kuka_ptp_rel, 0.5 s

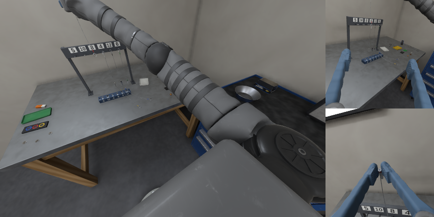R joints 96 2 -58 39 33 -44 -127, 922 -53 529, 99 13 -5, 13 -99 0, 6. L joints 14 40 26 117 -102 85 -57, 513 317 323, 61 -79 -9, -79 -61 0, 124. Camera 88 -42 566, 58 -36 -73, -53 -85 0

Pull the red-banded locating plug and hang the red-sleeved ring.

R: PTP_REL {A1 1.34, A2 -3.91, A3 -1.90, A4 -12.88, A5 -5.22, A6 15.42, A7 -2.28}
R: GRIP(0.0)
